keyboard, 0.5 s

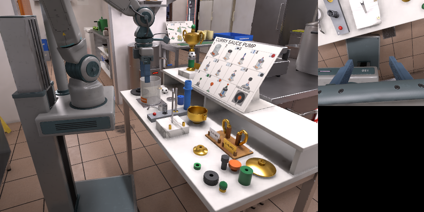R -58 250 842, -1 100 -1, 25 -1 -97, 77. Base. Camera 527, 0 41 91, 100 0 0

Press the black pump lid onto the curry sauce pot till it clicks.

> d10 f7 w121 q1
